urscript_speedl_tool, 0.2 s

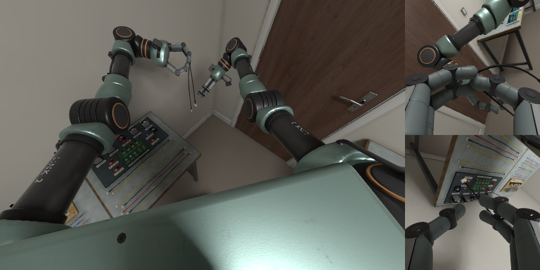R -1 482 533, -63 71 -33, -12 -50 -86, 17, tips 0 -18 145, 12 17 146, -12 17 147. L -45 310 506, 96 27 -9, -24 62 -75, 0, tips 0 6 129, 12 -2 130, -12 -2 130. Base. Camera 812, 0 86 51, 100 0 0

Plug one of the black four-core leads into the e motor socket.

speedl(in_tool([0.000, 0.000, 0.000, 0.00, 0.00, 0.00]), a=5) # right
rq_move(220) # right
set_thumb([0.000, 0.000, 0.000]) # right
set_index([0.000, 0.000, 0.000]) # right
set_middle([0.000, 0.000, 0.000]) # right
speedl(in_tool([0.000, 0.000, 0.000, 0.00, 0.00, 0.00]), a=5) # left
rq_move(255) # left
set_thumb([0.000, 0.000, 0.000]) # left
set_index([0.000, 0.000, 0.000]) # left
set_middle([0.000, 0.000, 0.000]) # left
set_base([0.000, 0.000, 0.00])
